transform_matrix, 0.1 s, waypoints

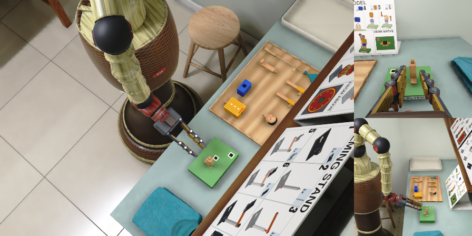R 537 -74 111, 88 20 -43, 22 -97 0, 31. Base. Camera 1010 -303 1541, -39 16 -91, 59 80 -12
matrix: 0.419 0.223 0.880 0.537 0.092 -0.975 0.203 -0.074 0.903 -0.004 -0.429 0.111; gripper: 0.031
base: 0.000 0.000 0.000

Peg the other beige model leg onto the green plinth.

matrix: 0.554 0.185 0.812 0.512 0.127 -0.982 0.137 -0.034 0.823 0.027 -0.568 0.140; gripper: 0.044
base: 0.001 0.000 0.000
